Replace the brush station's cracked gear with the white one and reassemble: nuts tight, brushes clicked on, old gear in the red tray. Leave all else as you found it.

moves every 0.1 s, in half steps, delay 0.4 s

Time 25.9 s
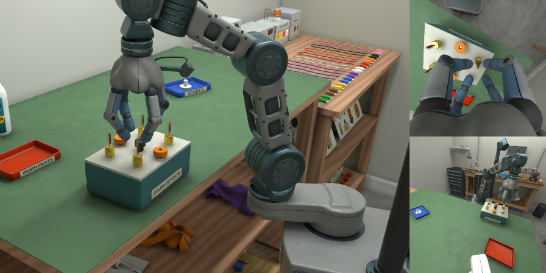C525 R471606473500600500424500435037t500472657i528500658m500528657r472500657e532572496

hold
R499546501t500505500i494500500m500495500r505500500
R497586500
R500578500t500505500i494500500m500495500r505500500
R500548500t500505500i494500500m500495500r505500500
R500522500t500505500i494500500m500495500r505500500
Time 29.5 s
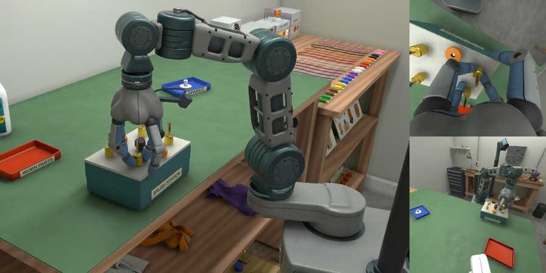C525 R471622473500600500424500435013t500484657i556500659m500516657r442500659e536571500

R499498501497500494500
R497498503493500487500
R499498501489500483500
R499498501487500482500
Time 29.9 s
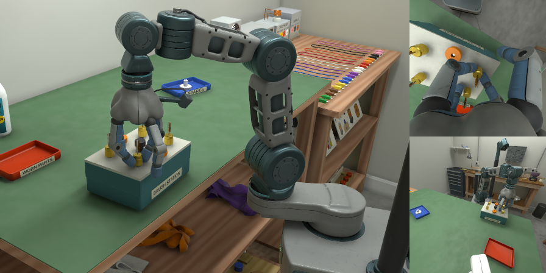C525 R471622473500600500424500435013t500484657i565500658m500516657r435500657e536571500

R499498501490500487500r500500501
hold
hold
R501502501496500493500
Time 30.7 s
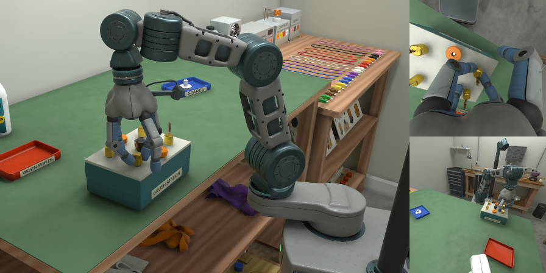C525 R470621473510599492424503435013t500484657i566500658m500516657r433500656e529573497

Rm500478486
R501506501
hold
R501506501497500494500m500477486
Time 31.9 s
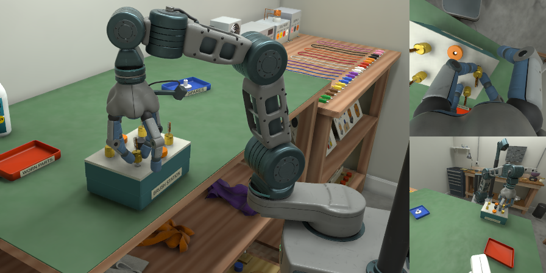C525 R470619473505600498424502435013t500485657i566500658m500516657r434500658e532572498

R501460499
R497424494497500500500
R493434487
R490468479
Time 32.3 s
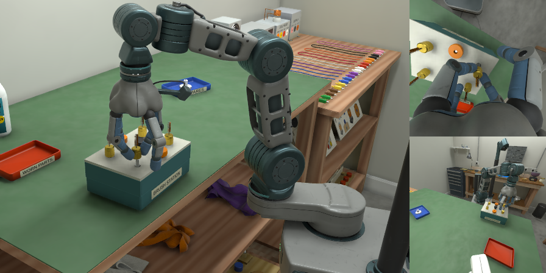C525 R470618473500600501424501435013t500485657i566500658m500516657r434500658e535571499

R480496460
R471516442
R462534425500500503500
R458546418
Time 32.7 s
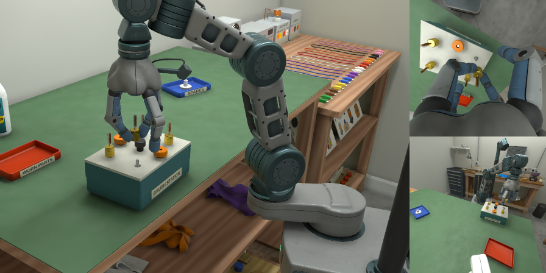C525 R469606471500600499424499435013t500485657i566500658m500516657r434500658e531573496

R459554419
R462566428500500500500
R475584452
R487594476499500499500
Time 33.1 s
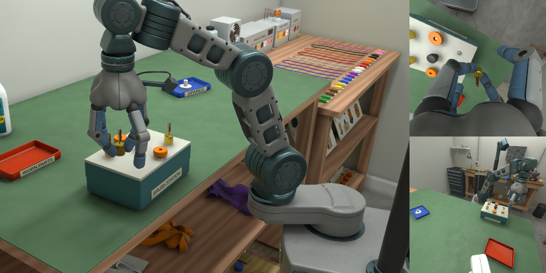C525 R463610458499600499424499435013t500485657i566500658m500516657r434500658e523576488

R497582494e506502514
R499568501e494518520
R500556503e487532518
R500542503
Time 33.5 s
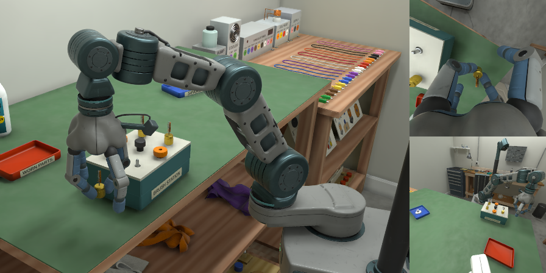C525 R456627445500600500424500435013t500485657i566500658m500516657r434500658e517580479

R503528500
R503514500
hold
hold
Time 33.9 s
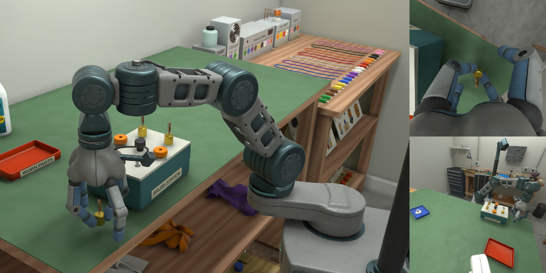C525 R456641445500600500424500435013t500485657i566500658m500516657r434500658e516584482

R500502500
R500504500
hold
hold
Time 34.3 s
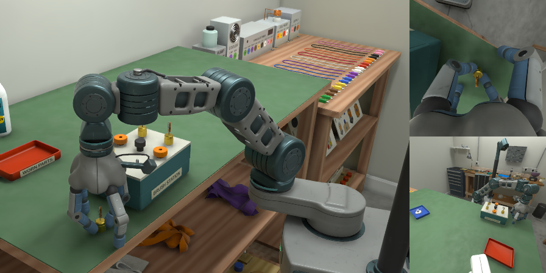C525 R456644445500600499424500435013t500485657i566500658m500516657r434500658e514588483

Rt500500498m500498497
Rt500491498m500507500
Rt500491498
R500502500500500500500t500491497m500507499
Rt500491501m500508500
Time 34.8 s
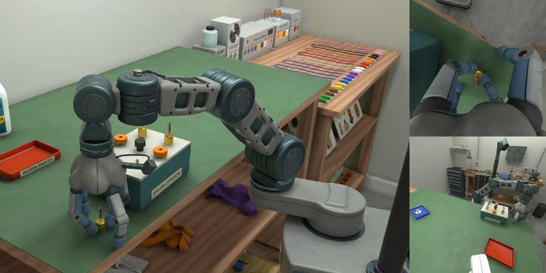C525 R456644445500600499424500435013t500485657i566500658m500517657r434500658e514589483

Rt500496502m500508500
Rt500499503m500503501
Rm500500501
Rt500502501
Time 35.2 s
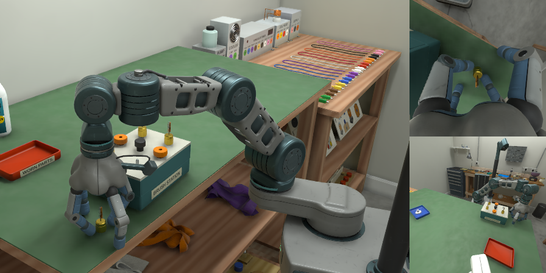C525 R456644445500600500424499435030t500475654i566500658m500524656r434500657e515588483

Rt500502501m500497500
Rt500502501m500496500
hold
R496500499t500499500i495500500m500502501r506500500
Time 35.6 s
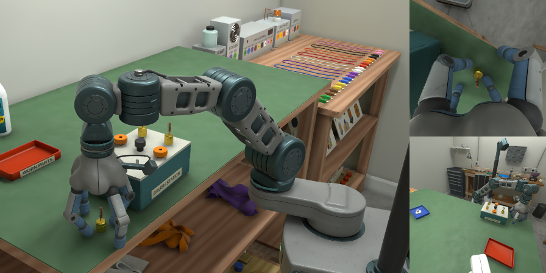C525 R456644445500600500424500435038t500472657i566500658m500528657r434500658e515588483

R496478499i489500500r512500500
R496452499i489500500r512500500e513458490
R500438497i489500500m500501500r512500500e520452483
R503428506500494500500i488500500r512500500e516468484
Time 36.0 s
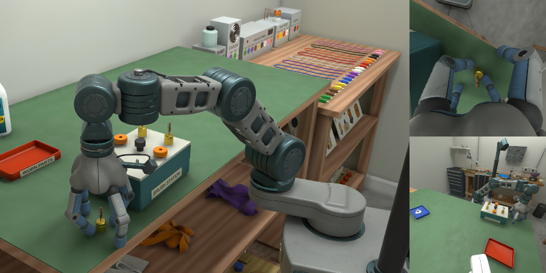C525 R456644445500600500424500435033t500473658i566500658m500525657r434500658e515588483

R503416517500486500500i488500500r512500500e506488489
R500414540500478506500i487500500r512500500
R500422557499470510500i487500500r513500500
R498430569499466513500i487500500r513500500
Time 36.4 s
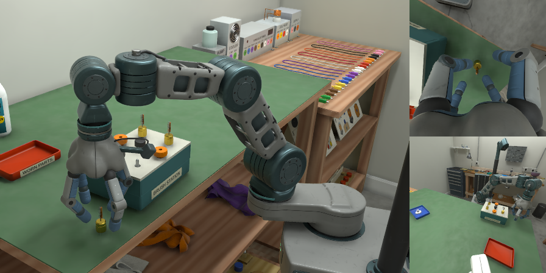C525 R456634445500600499424500435037t500472657i553500658m500528658r448500658e517581481

R498434572497464514500t500501500i496500499m500498499r503500499
R500438571499464516500t500507497i490500496m500489495r509500496
R498442569503466517500t500501499i497500499m500499499r503500499
R498464555506466511500t500504498i489500497m500493497r511500497
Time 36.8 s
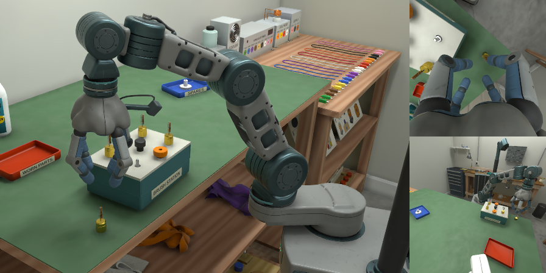C525 R456616454495600498438496422037t500472657i538500658m500528658r463500658e519578483

R498488538506466503500t500507497i485500495m500488495r515500495
R497510548509464492500t500510496i483500493m500485493r517500493
R496520572509466483500t500493503i505500503m500510504r495500503
R496518561506478486500r489500506
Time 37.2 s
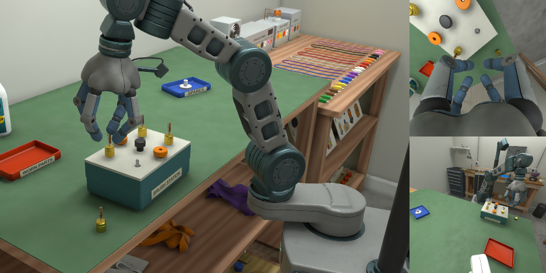C525 R455603469484599496461490408028t500476656i529500656m500523655r471500656e523575493

R498508527
R503500500501498499500t500497501
hold
hold
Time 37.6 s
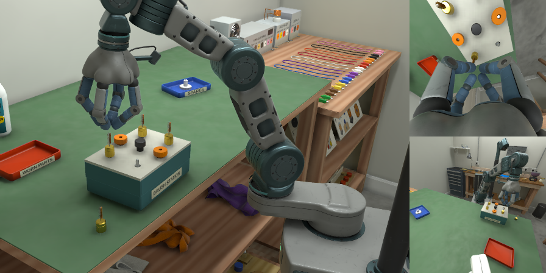C525 R455605481492600498485496401021t500478655i520500654m500518654r480500654e521576498

hold
hold
R500500500
hold
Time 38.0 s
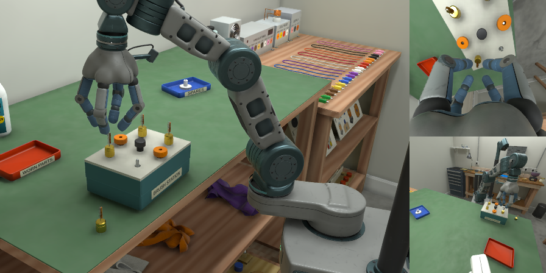C525 R455606482494600498487497401037t500472657i528500657m500528657r472500658e519577499

hold
R497546500501500493500t500505500i496500500m500495500r505500500
R494588500504500487500
R496582501504500490500t500505500i496500500m500495500r505500500
R500550500t500505500i496500500m500495500r505500500
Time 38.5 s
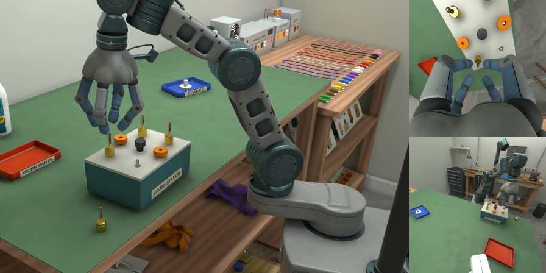C525 R455606482494600498487497401037t500472657i528500657m500528657r472500658e519577499

R503520500t500505500i496500500m500495500r505500500
Rt500505500i496500500m500495500r505500500
R500500500t500505500i496500500m500495500r505500500
Rt500505500i496500500m500495500r505500500
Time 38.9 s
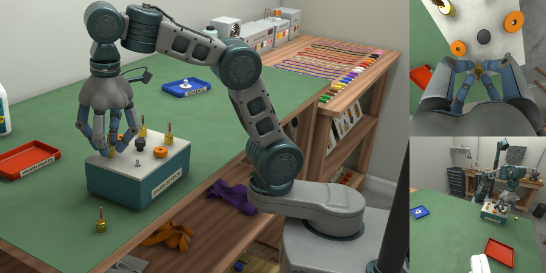C525 R454620482500600501487501401026t500477658i524500657m500523657r477500658e520577501

Rt500500499i496500501m500500499r506500500
Rt500502499i499500500m500497499r503500499
Rt500512493i485500491m500482490r517500490
Rt500522488i470500480m500468480r530500479
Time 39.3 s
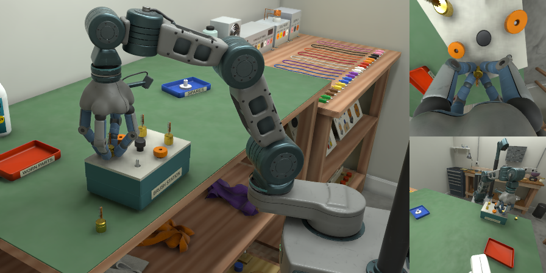C525 R454622482500600501487501401016t500483658i519500657m500518658r483500658e521576502

Rt500527482i462500471m500461470r538500470
R500500500t500526483i463500472m500461471r537500471
Rt500524486i484500490r517500489
Ri507500500r493500500
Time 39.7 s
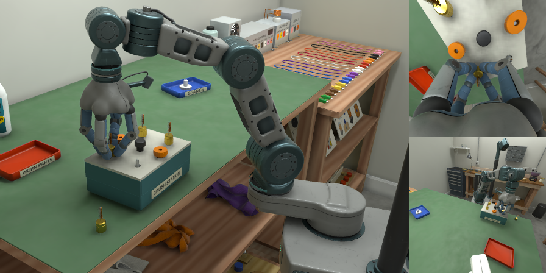C525 R454622482500600501487501401013t500485657i517500657m500517657r485500658e521576502

hold
Ri507500499r493500499
Ri509500501r492500500
Ri511500502r490500502
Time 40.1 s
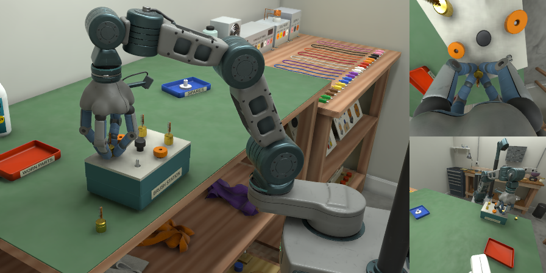C525 R454622482500600501487501401012t500485657i517500657m500516657r485500657e521576502

Ri513500503m500462472r487500503
Ri513500502r487500502
hold
hold
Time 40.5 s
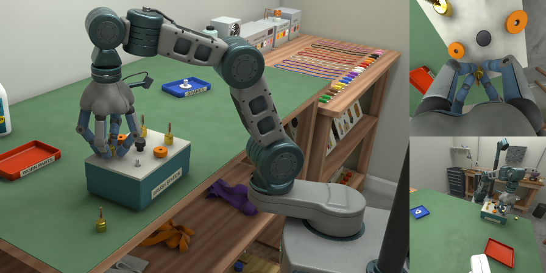C525 R454622482500600501487501401012t500485657i527500657m500516657r476500657e521576502

hold
hold
Ri513500500r489500500
Rr488500501
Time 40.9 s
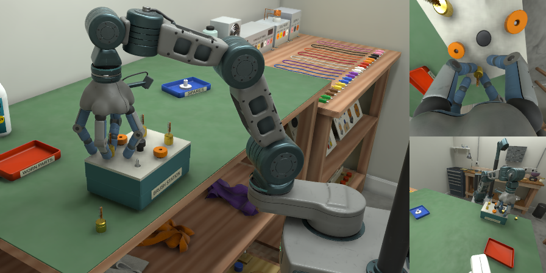C525 R454622482500600501487501401012t500485657i540500659m500516657r463500659e521576502

Ri513500500r488500500
Ri512500499r488500500
Ri512500499r489500499
Ri510500499r489500499
Rr490500498
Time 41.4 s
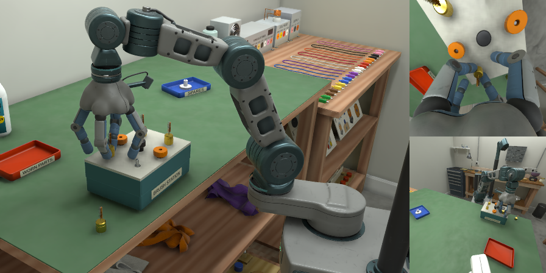C525 R454622482500600501487501401012t500485657i551500659m500516657r453500660e521576502

hold
hold
R501500501500500508500
R501498501500500517500
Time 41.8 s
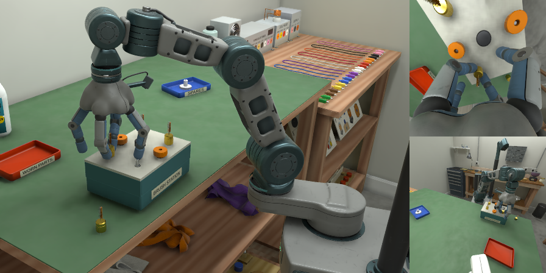C525 R454622482500600501487501401012t500485657i564500658m500516657r440500659e521576502

R501496501497500520500
R501498501496500518500m500474484
R503502500497500514500i501500500m500475485
Ri501500501
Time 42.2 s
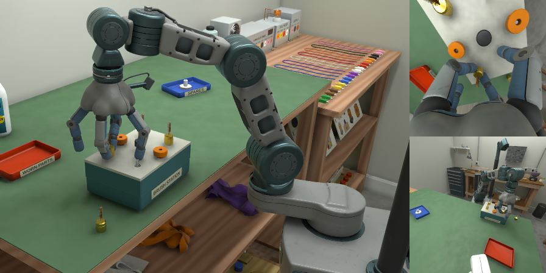C525 R454622482495600501487500401012t500485657i566500658m500516657r434500657e522576503

hold
Ri503500502
R487502499501496507500m500477487
R482498499501496504500
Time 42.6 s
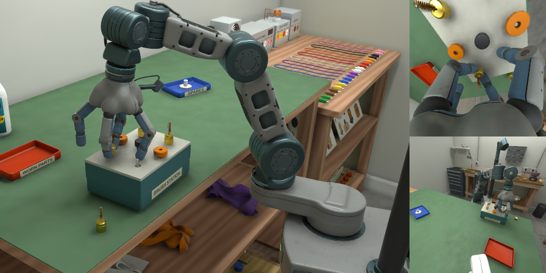C525 R456621482486599499486497401012t500487656i564500655m500518658r434500657e524576509

R476494499504494499500
R473490498504494493500
R470480504504498490500
R472472508501506490500
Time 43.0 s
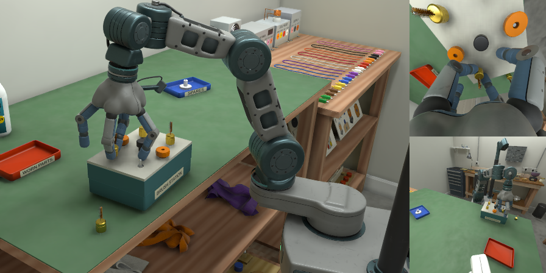C525 R457622482488599498484496401012t500489656i562500654m500520659r434500657e525575509

R483478508501508496500t500517489m500472485
Rm500470484
R501498499501500501500t500514491
hold
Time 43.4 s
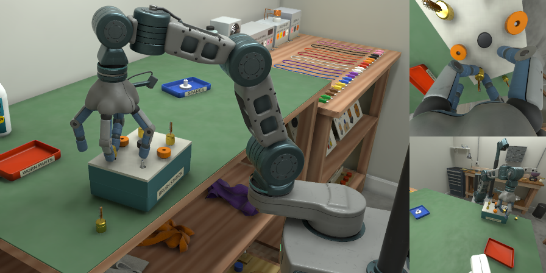C525 R455621482499600500488500401012t500493654i566500657m500523660r434500657e524575502

hold
R499482496499498501500
R496466490499496501500
R490468476499494504500
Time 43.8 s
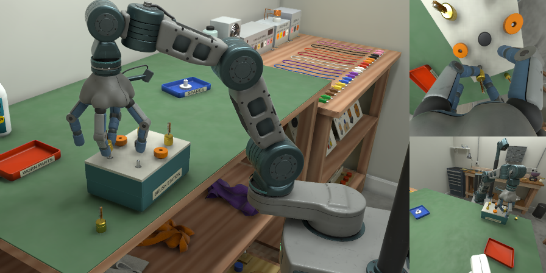C525 R454618482500600501486501401012t500494653i567500657m500524660r434500657e520577500

R485482462499492507500
R475498441497492511500
R465510419496492516500
R462518411496494516500
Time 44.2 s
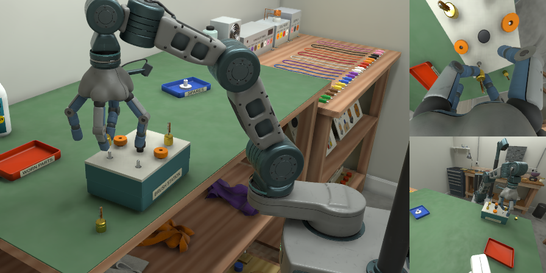C525 R454614481499600500488500401012t500494653i567500657m500524660r434500657e519577499

R464524412496494516500
R471538431497492508500
R479556450500492500500
R486576474503494489500
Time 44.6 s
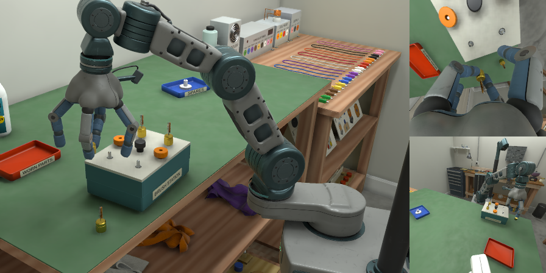C525 R448614466490600497494497400012t500494653i567500657m500524660r434500657e515580492

R493590490504494482500
R496588499506492483500
R499574499504492487500
R500552500503496492500e494508489
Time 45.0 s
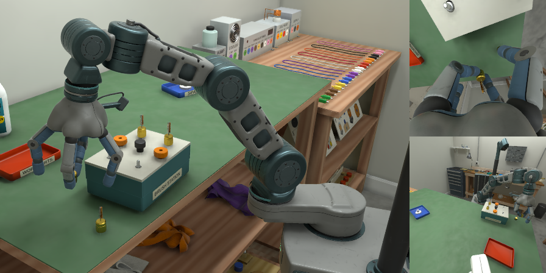C525 R442624453488599496499496400012t500494653i567500657m500524660r434500657e512583485

R501530501e501500493
R501512501e503498500
Re501500501
hold
